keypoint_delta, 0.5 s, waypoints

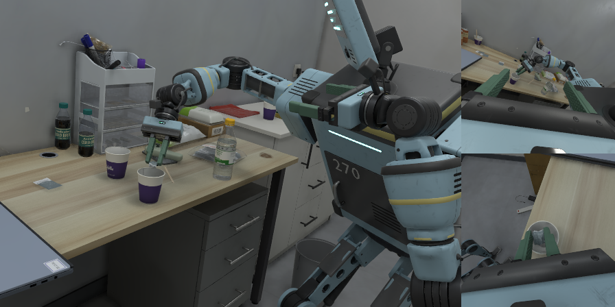R -157 422 1180, -8 77 -64, -99 -1 12, 23. L 190 139 884, -68 7 73, 69 -28 67, 110. Camera 547, 4 30 95, 99 -14 0

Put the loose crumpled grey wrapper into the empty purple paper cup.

R496534498495499501504499500 L500500500
